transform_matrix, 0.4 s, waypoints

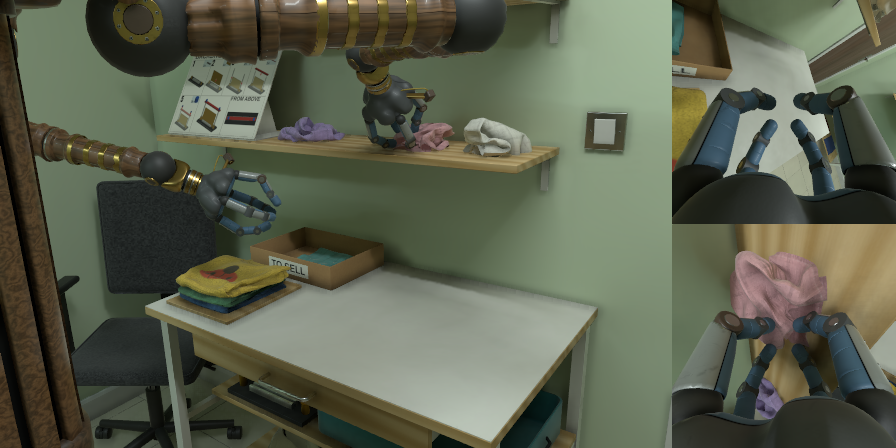R 886 -123 427, 70 9 -71, -59 63 -50, 42, tips 0 -31 179, 31 0 179, 0 31 179, -31 0 179. L 608 87 259, 59 -68 -44, 34 -29 89, 41, tips 0 32 178, 29 0 177, 0 -28 177, -28 0 177. Base. Camera -358 -874 617, 76 59 -28, 61 -79 -4
right matrix: -0.399 -0.593 0.699 0.886 -0.771 0.630 0.094 -0.123 -0.496 -0.501 -0.709 0.427; gripper: 0.042; thumb: 0.000 -0.031 0.179; index: 0.031 0.000 0.179; middle: 0.000 0.031 0.179; ring: -0.031 0.000 0.179
left matrix: 0.734 0.338 0.589 0.608 0.676 -0.291 -0.677 0.087 -0.057 0.895 -0.442 0.259; gripper: 0.041; thumb: 0.000 0.032 0.178; index: 0.029 0.000 0.177; middle: 0.000 -0.028 0.177; ring: -0.028 0.000 0.177
base: 0.000 0.000 0.000

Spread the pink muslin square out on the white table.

right matrix: -0.399 -0.593 0.700 0.887 -0.771 0.630 0.094 -0.123 -0.497 -0.502 -0.708 0.424; gripper: 0.043
left matrix: 0.740 0.345 0.577 0.603 0.668 -0.279 -0.690 0.083 -0.077 0.896 -0.437 0.259; gripper: 0.037; thumb: 0.000 0.031 0.178; index: 0.028 0.000 0.177
